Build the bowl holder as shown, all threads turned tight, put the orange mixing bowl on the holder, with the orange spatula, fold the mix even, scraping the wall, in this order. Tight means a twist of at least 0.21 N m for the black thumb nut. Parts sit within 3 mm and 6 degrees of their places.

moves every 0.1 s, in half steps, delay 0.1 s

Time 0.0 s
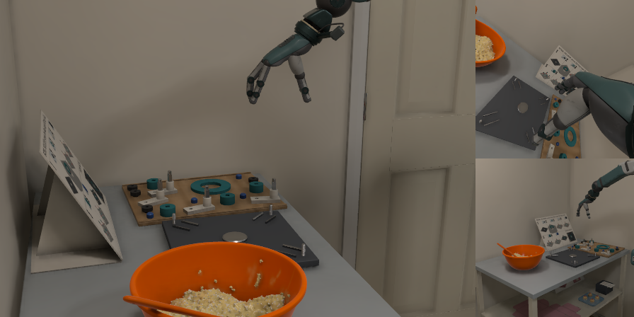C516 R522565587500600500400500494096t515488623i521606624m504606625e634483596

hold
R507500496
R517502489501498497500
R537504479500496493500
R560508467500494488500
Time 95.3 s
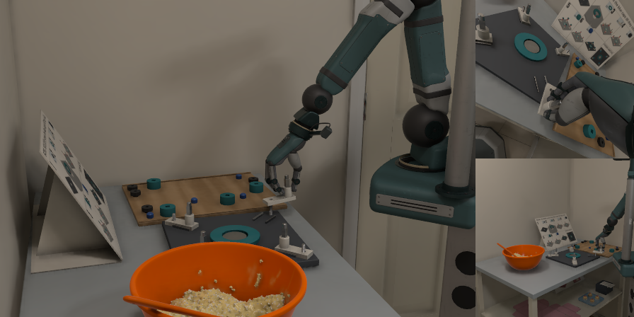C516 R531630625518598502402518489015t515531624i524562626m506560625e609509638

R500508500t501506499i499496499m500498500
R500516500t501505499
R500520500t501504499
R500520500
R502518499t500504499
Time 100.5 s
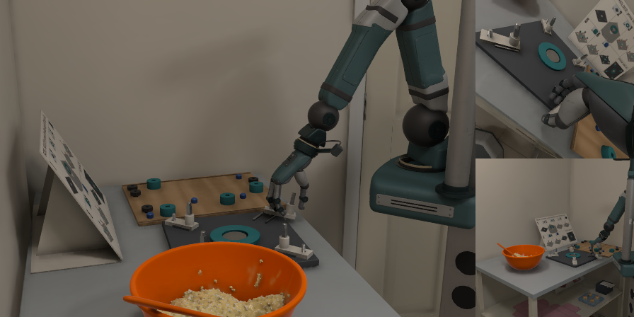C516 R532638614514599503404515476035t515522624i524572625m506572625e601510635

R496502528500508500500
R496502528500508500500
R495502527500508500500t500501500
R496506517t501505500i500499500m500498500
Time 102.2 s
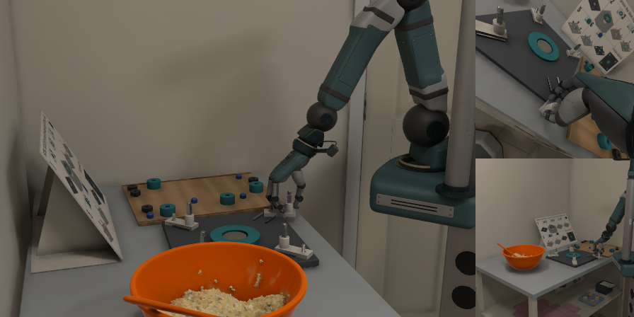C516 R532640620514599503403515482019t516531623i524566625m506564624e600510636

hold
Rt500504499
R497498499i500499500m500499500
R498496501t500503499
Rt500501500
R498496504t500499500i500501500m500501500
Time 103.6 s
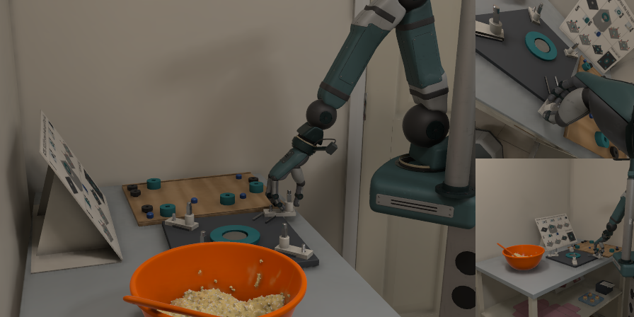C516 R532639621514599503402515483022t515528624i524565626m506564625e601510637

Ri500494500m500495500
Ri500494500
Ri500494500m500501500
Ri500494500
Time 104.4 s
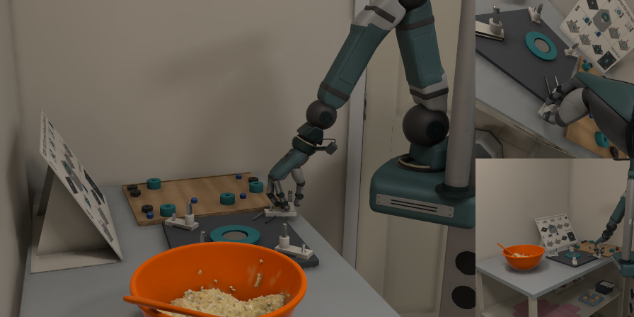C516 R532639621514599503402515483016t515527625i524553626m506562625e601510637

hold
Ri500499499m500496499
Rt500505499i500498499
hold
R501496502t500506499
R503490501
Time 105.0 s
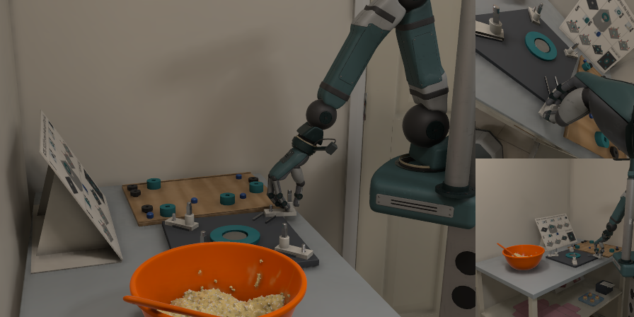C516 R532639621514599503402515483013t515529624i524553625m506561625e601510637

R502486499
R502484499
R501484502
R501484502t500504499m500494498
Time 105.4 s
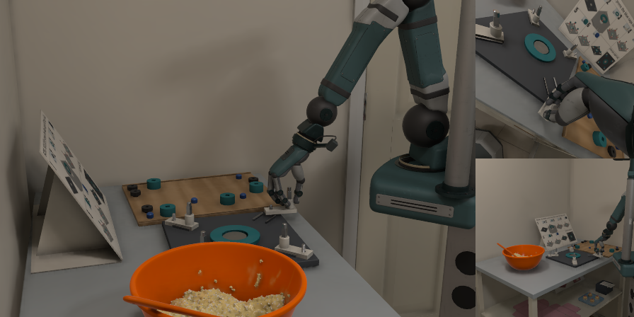C516 R532636621514599503402515483013t515530624i524553625m506562626e604509637

R501488502
hold
hold
Rt500505499m499494497
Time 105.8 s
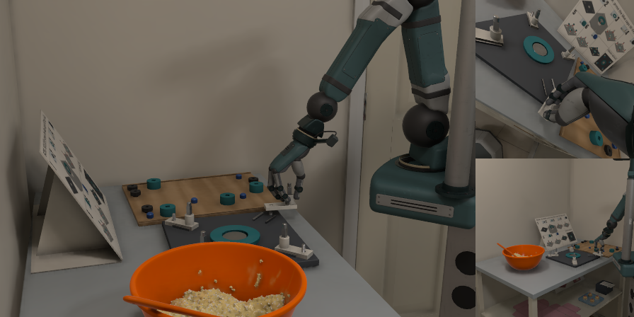C516 R532634621514599503402515483013t515530624i524553625m507562626e606509637

Rt500506498m499493497
Rt500507498
hold
hold
R500500507500502500500t500506499
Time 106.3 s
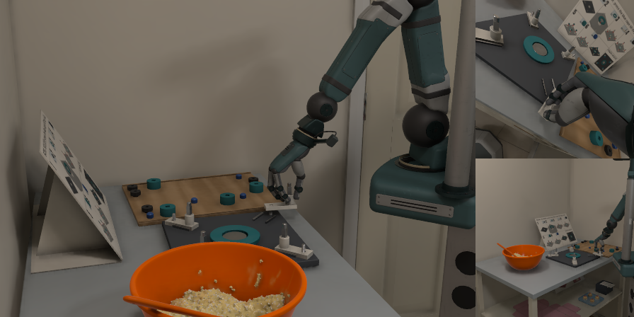C516 R532634621514599503402515483012t515530624i524553625m506562626e606509637

R498500515499506503500t500505499i500499500m500494497
R494498520499508503500t500503499m500495498
R493498523499506503500
R489498524499506503500
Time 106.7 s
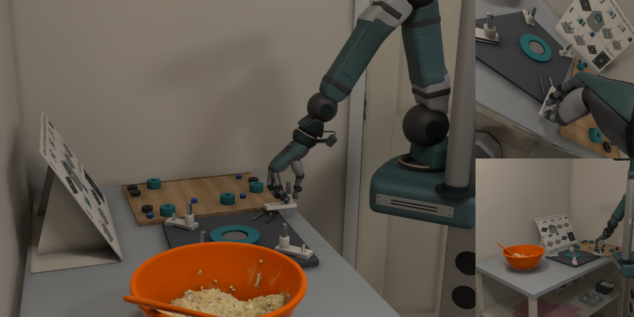C516 R531634623513599502402513486012t515531624i524552625m507562626e606509638

R489500524499506503500t500503500
R485500521499506503500m500499500
R484500520499506503500
R483498518499506503500t500503501i500498501m500498502
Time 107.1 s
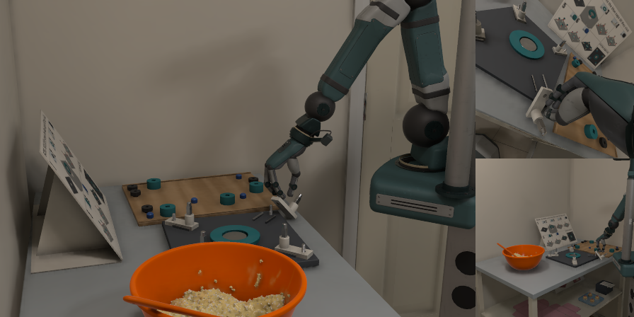C516 R529634627511599501401512491006t515533624i524552625m506557624e605509638

R482498516500504504500t500504501m500497501
R481500514500504504500t500504500m500496500
R480500513t500506500m500494500
R485500507t500506500m500496500
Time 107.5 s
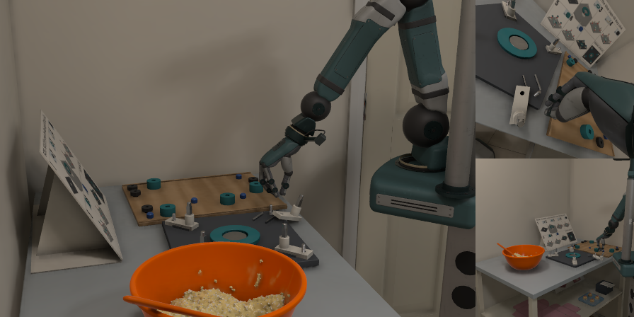C516 R525634630509600500401509494001t515537625i524551626m506555625e603509639

hold
Rt500503499i500498499m500498499
Rt500504498i499498499m500498499
R500500500
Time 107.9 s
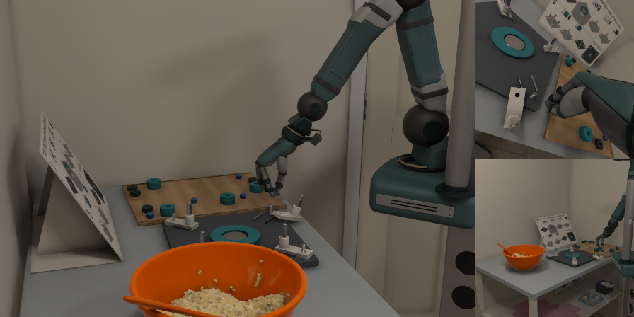C516 R523634631509600501401509495000t515541625i524551626m506551626e602510639

Ri499498499m500498499
R500496500
R500490500e500490500
R500480500e497480499
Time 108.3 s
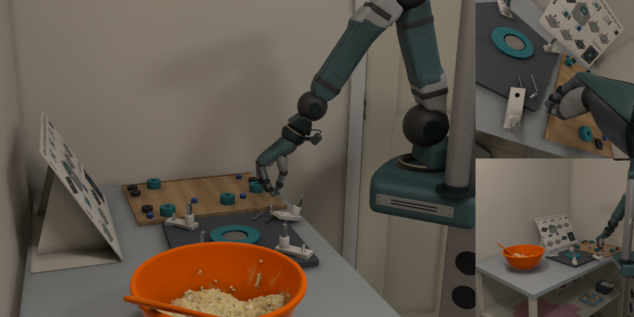C516 R523633631509600501401509495000t515541624i524550625m507550625e602510639

R500472500e497470499
R500464500e500464500
R500454500e504458500
R500446500e510454501
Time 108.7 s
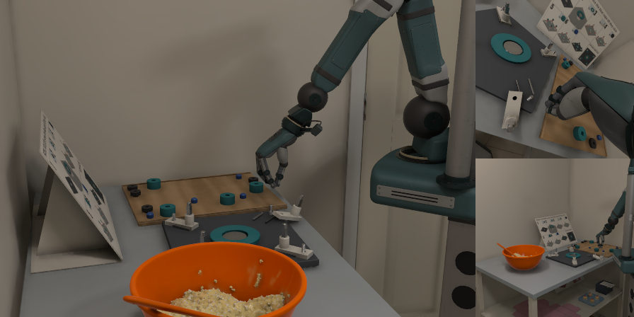C516 R523627631509600501401509495000t515541624i524550625m507550625e602504639

R500448500e507454500
R500452500e503456501
R500458500e500456500
R500458500e500458500
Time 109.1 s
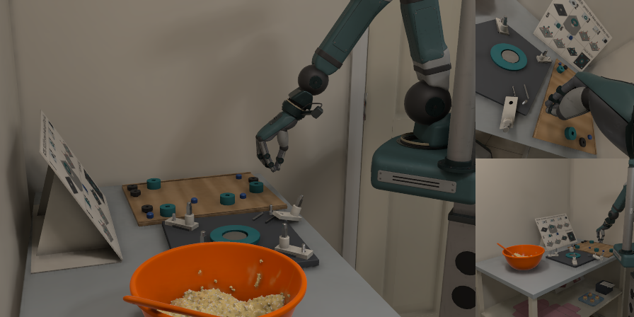C516 R523616631509600501401509495000t515541624i524550625m507550625e603495639

R501460502e498458501
R501458502e500458500
R500460500e498458501
R500460500e497458499
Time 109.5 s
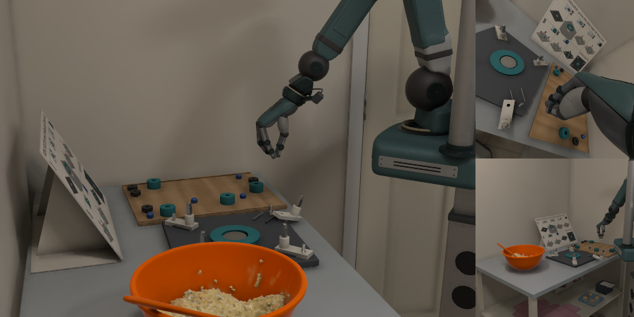C516 R523607631509600501401509495000t515541624i524550625m507550625e603486639

R500458500e500458500
R500458500e500458500
R500458500e500458500
R500458500e500458500
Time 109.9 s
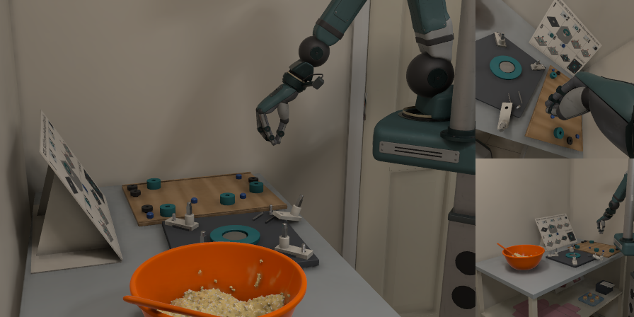C516 R523599631509600501401509495000t515541624i524550625m507550625e603477639

R500458500e500458500
R500456500e500458500
R500456500e500456500
R500456500e500456500
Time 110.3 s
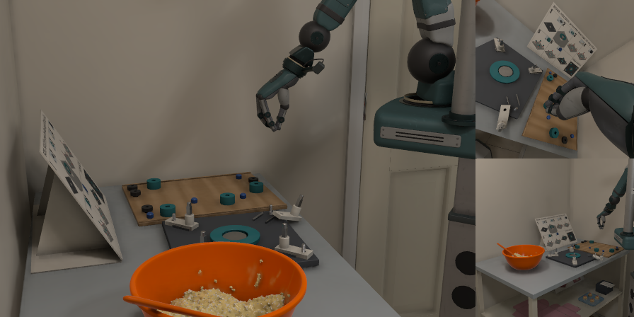C516 R523589631509600501401509495000t515541624i524550625m507550625e603468639

R501458502e498456501
R501458502e498456501
R500458500e498456501
R500456500e500456500
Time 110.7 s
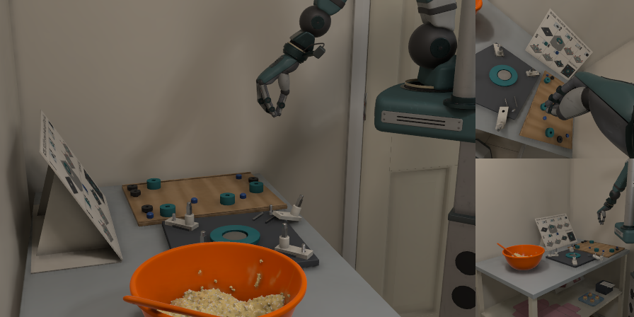C516 R523581631509600501401509495000t515541624i524550625m507550625e603459639

R500454500e500456500
R500456500e500456500
R500462500e496458500
R500470500e488460500
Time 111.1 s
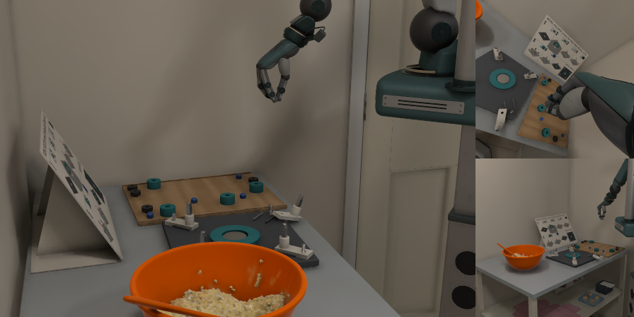C516 R523571631509600501401509495000t515541624i524550625m507550625e603450639

R500478500e490470499
R500488500e496484500
hold
hold
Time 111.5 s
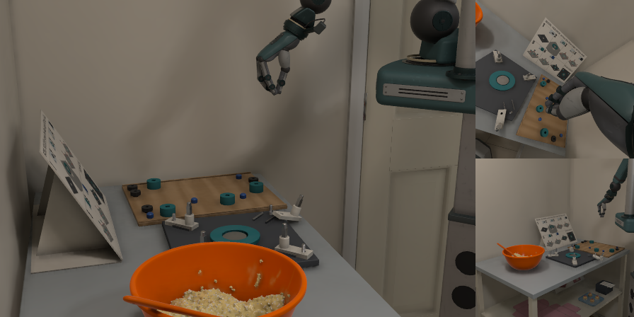C516 R523568631509600501401509495000t515541624i524550625m507550625e601443639

hold
R499510498
R498524497
R497550495499498503500t500501500i500501500m500500499
R495572492t500497500i500505500m500505500
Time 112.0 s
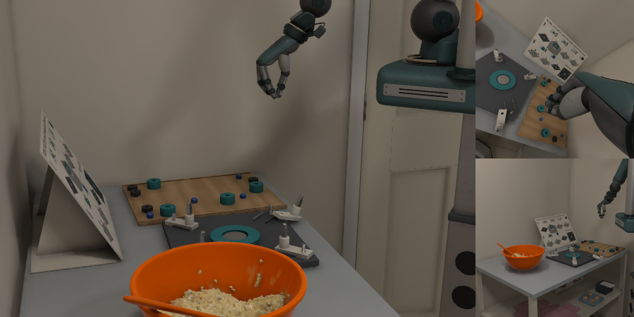C516 R523571631508600500400508495000t515541624i524550625m507550625e599444639

R495590489499498503500t500492500i501510500m500510500
R494598487499498506500t500495500i500507500m500507500
R496600486500498507500t500491500i500510500m500510500
R500598486498498508500i500506500m500506500
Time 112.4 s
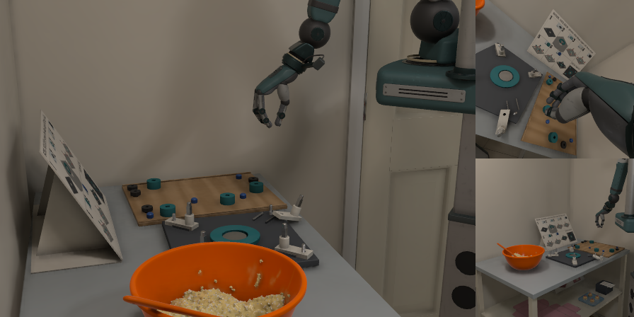C516 R521590628506600500400506493008t515535624i524558625m507559625e580452637

R509590487497498511500t500492500i500508500m500507500
R518582487498496515500m500505500
R528574487497496518500t500495500i500505500m500505500
R535570488497496521500t500495500i500505500m500505500
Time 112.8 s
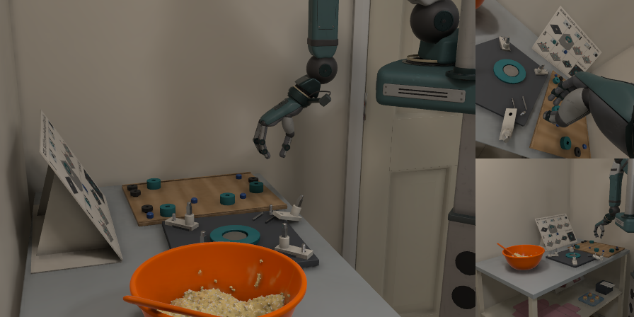C516 R523609626497600499400497491024t515528624i524567625m507566625e560467634

R538566488497498521500
R539562490497498521500t500496500i500503500m500503500
R540550492497498521500
R542540495496498519500i500501500
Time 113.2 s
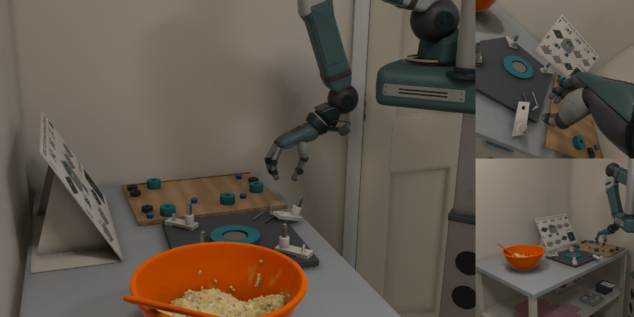C516 R530622623483598496402483489033t515523624i524571625m507571625e545487630

R544530499496500519500
R542524500496500519500
R538520500496500517500
R529514501497500514500
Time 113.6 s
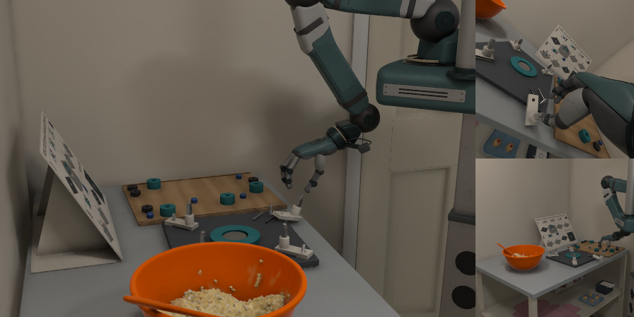C516 R539628623470595493405469489035t515522624i524572625m507572625e537508627

R516508499
hold
hold
R500500500500500500500
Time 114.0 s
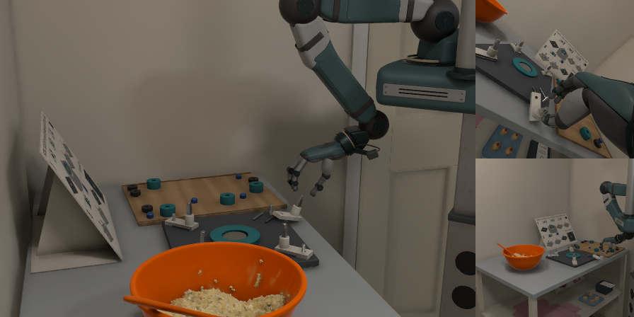C516 R542630623466594492407465489035t515522624i524572625m507572625e536517626

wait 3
R496510500
R492520498
R489532497501498502500
R486538497
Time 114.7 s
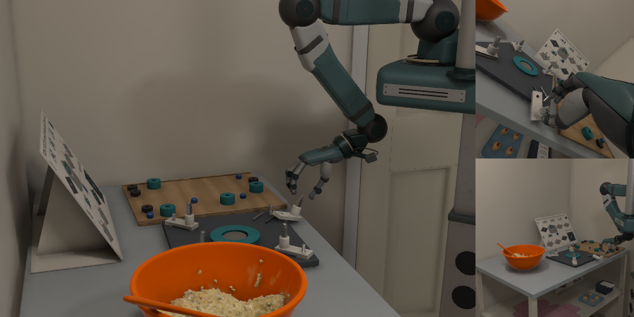C516 R540632623466594492407465489035t515522624i524572625m507572625e536519626

R485538498
R487534499
R490528499
R494520499
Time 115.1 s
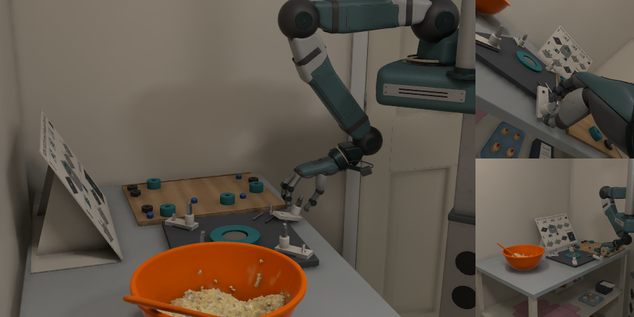C516 R538640622465593492407464488035t515522624i524572625m507572625e536526626

R497510499
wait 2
Rt500504500i500496500m500496500
hold
Rt500504500i500496500
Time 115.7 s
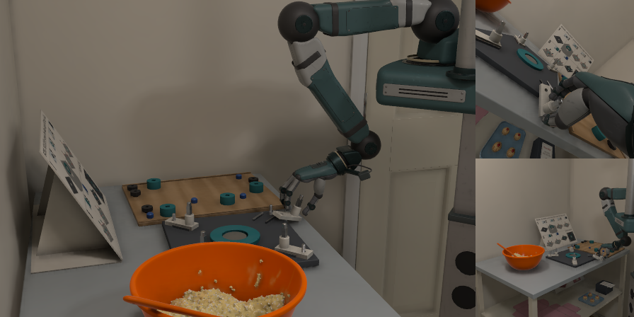C516 R537642622465593492407464488034t515522624i524571625m507571625e536528626

Rt500504500i500496500m500496500
Ri500496500m500496500
Rt500503500i500496500m500496500
Rt500503500i500496500m500496500
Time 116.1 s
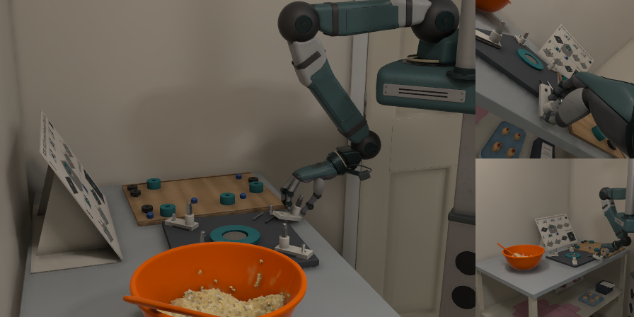C516 R537642622465593492407464488023t515528624i524566625m507566625e536528626

Rt500503500i500496500m500496500
Rt500504500i500496500m500496500
Rt500499500m500496500
Rt500503499i499499499m500500499
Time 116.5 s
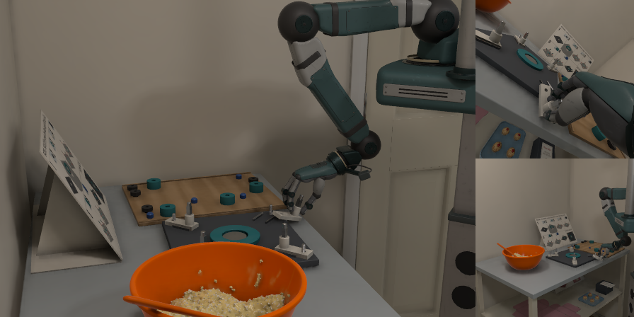C516 R537642622465593492407464488017t515530624i524562625m507562625e536528626

Rt501507498i499498499m500498499
Rt501509498
Ri500497499
Rm499497499
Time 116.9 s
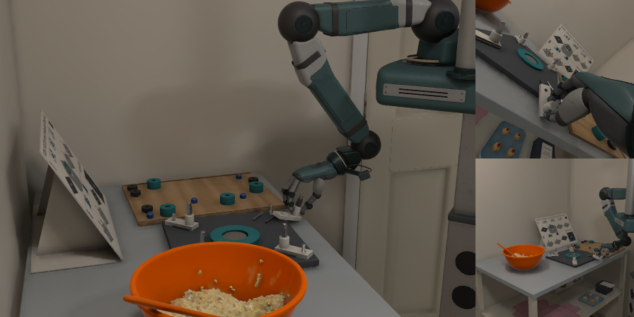C516 R537642622465593492407464488016t515531624i524562625m507561625e536528626

Ri499496499
Ri499496499
R500498500
R500492500
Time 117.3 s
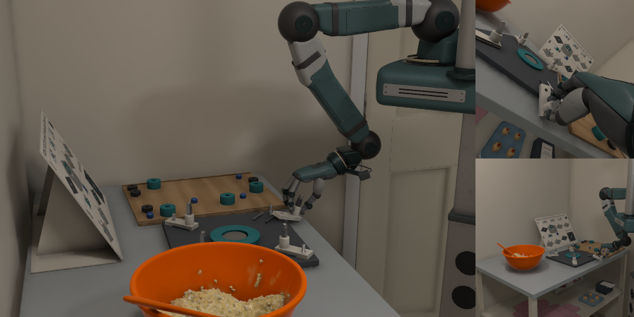C516 R537642622465593492407464488016t515531624i524562625m506561625e536528626

R500484500
R500476500
R500472500502500499500
R493468500503500493500
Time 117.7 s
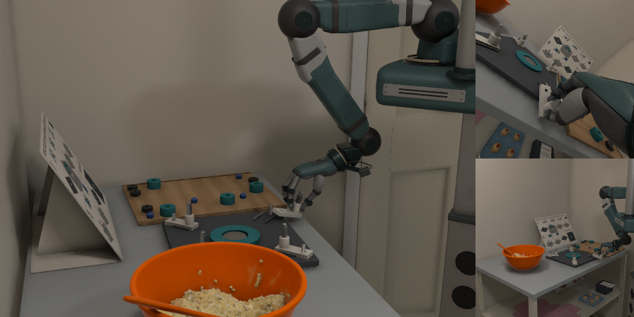C516 R537639622465593492407464488016t515531624i524562625m506561625e536525626

R488466500503500486500
R485462498505500478500
R483462499506498475500
R485466498505498478500
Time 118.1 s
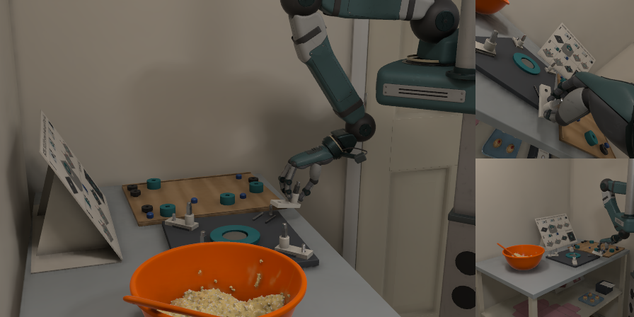C516 R535632622474596494405473487016t515531624i524562625m506561625e537510626

R488474500503500482500
R493484500t500505499i500497499
Rt499504499m500498499
R500500500
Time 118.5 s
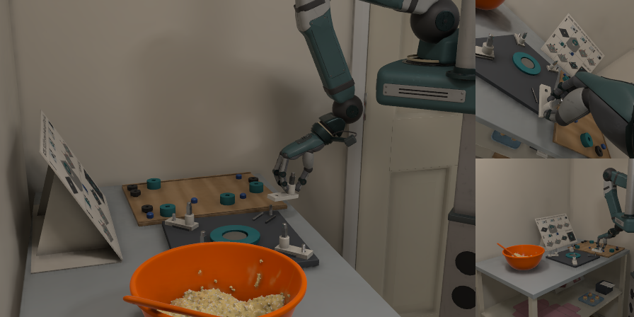C516 R533627622486599496402486486016t515531624i524562625m506561625e542495627

Ri499498500
hold
hold
hold
